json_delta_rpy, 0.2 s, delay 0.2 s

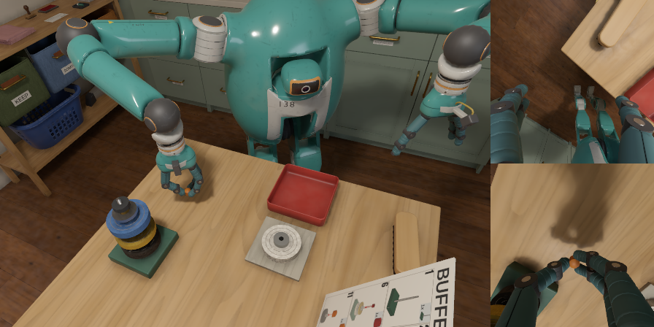R 346 -374 64, 0 0 -100, 0 100 0, 4, tips 0 -11 145, 12 10 146, -12 10 146. L 445 198 154, 1 0 -100, 0 -100 0, 126, tips 0 75 145, 12 -74 147, -12 -74 147. Base. Camera 919 -295 690, -70 10 -71, 21 97 -8

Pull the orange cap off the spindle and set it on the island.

{"right": {"position": {"x": 0.3, "y": 0.2, "z": -3.5}, "grip": 0.00}}
